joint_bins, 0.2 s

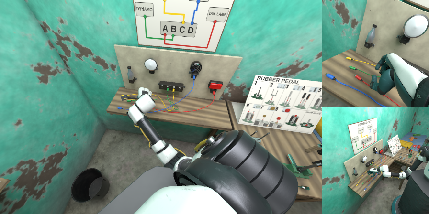R joints 12 3 103 -25 -61 50, 551 -309 86, 43 1 -90, 68 -66 32, 9, tips 17 30 106, 18 64 108, 7 43 74, -10 40 66, -22 39 60. Torso joints 342. Base. Head -41 48. Camera 69 -55 639, 48 -43 -76, -65 -76 2

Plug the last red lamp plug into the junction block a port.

137 130 112 137 113 157 24 128 128 128 128 128 128 128 128 128 128 128 128 128 128 128 128 128 128 128 128 128
